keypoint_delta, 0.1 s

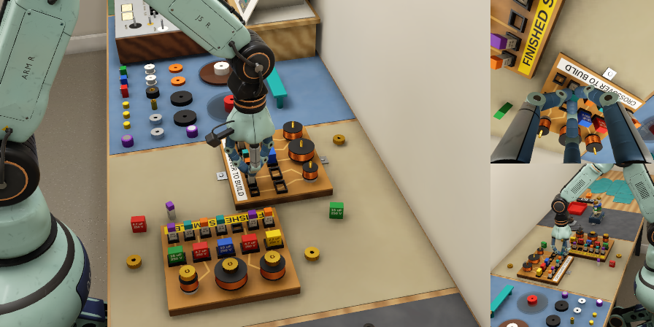R -24 745 906, -2 100 1, -18 -1 98, 6, tips 0 -8 145, 11 6 146, -11 6 146. Base. Camera 809, -3 63 78, 100 5 0

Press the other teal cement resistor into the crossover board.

R500508500499500506501500494t500512492i477491485m522491486 B500500500
